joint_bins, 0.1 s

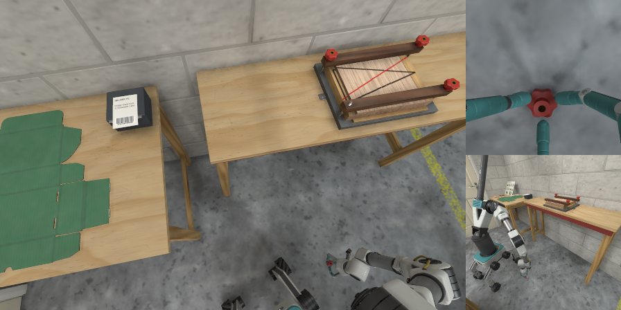R joints -5 51 -39 66 -140 9 19, 57 -432 26, 0 0 -100, -100 -4 0, 33, tips 0 -23 200, 20 11 200, -20 11 200. Torso joints 18. Base. Head -34 69. Camera 495 -40 1442, 30 -20 -93, -56 -83 0

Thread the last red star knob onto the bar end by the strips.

128 128 128 127 128 128 128 48 128 128 128 128 128 128 128 128 128 128 128 128 128 128 128
